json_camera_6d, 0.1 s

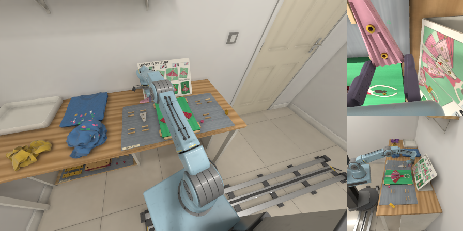R -197 -147 943, 1 69 73, -41 -66 63, 47. Base. Camera 665, 0 -68 -73
{"arm": {"position": [-0.197, -0.147, 0.943], "rotation": [-0.912, 0.303, -0.278, -0.411, -0.661, 0.628], "gripper": 0.047}, "base": [0.000, 0.000, 0.000]}

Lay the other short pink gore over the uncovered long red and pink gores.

{"arm": {"position": [-0.165, -0.135, 0.930], "rotation": [-0.958, 0.212, -0.193, -0.286, -0.695, 0.660], "gripper": 0.044}, "base": [0.000, 0.000, 0.000]}
